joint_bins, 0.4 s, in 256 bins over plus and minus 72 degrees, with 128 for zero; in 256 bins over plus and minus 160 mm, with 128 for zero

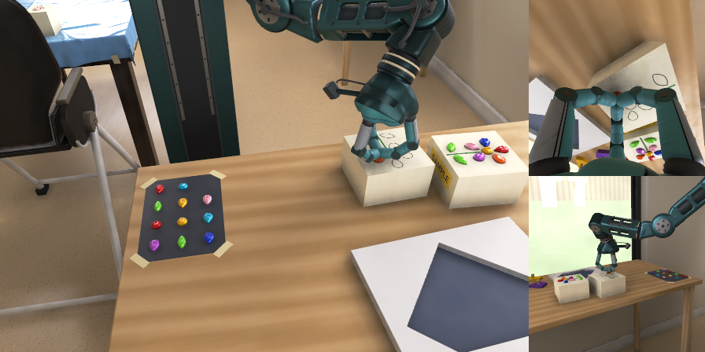R joints -39 42 59 -41 -109 -85, 509 261 842, -1 0 -100, -38 92 0, 0, tips 0 -9 134, 7 4 134, -7 4 134. Torso joints 655. Base. Camera 1018 -75 1299, -74 18 -64, 28 96 -5

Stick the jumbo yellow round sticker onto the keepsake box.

141 111 162 123 122 109 43 128 120 130 136 133 130 119 133 131 128 128 128 128
